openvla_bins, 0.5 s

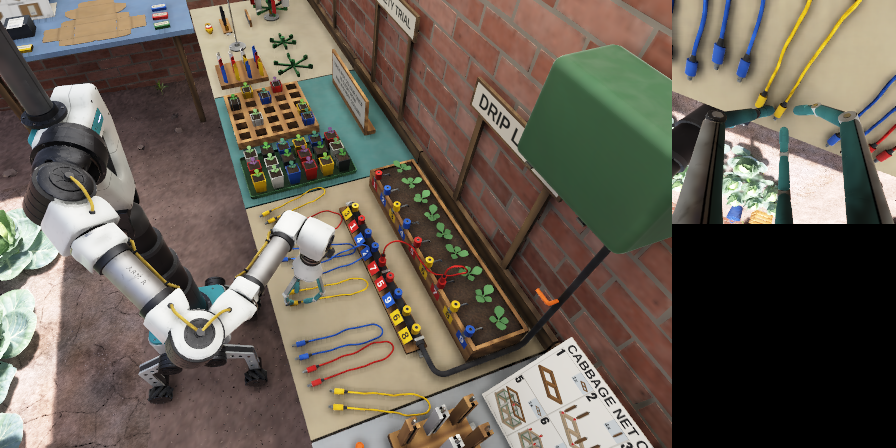R -113 219 1237, -23 64 73, 21 77 -61, 34, tips 0 -24 200, 20 12 199, -20 12 200. Base. Camera 1156, -1 -62 -79

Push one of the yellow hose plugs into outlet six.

128 129 129 128 128 128 49 128 128 128 128 128 128 128 128 128 128 128 128
